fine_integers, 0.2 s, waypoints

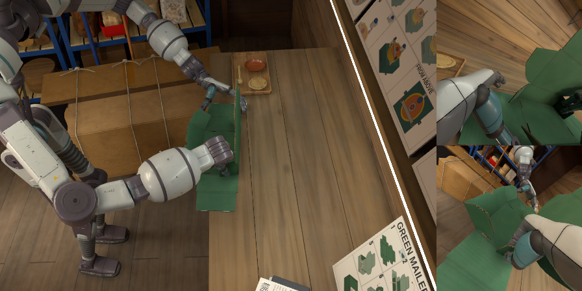R 709 -130 35, 20 1 -98, -8 100 -1, 0, tips 21 47 152, 25 63 154, 9 56 75. L 674 174 37, 10 -86 -50, -99 -12 0, 119, tips 22 32 141, 30 -148 142, 6 -148 143. Base. Camera 826 -1171 1278, -9 68 -73, 100 8 -5
70912,-12969,3524,-1260,29385,6,0,2114,4666,15247,2533,6266,15426,867,5606,7493,67391,17366,3673,16855,-15031,9823,11900,2186,3175,14142,3016,-14771,14190,570,-14839,14321,0,0,0

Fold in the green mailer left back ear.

71164,-13179,1117,-1298,29556,42,0,2575,7926,13801,3198,3178,13790,860,5511,7853,66316,16686,3373,16981,-14889,9938,11900,2196,3158,14156,3006,-14791,14187,592,-14754,14234,1,-9,-6
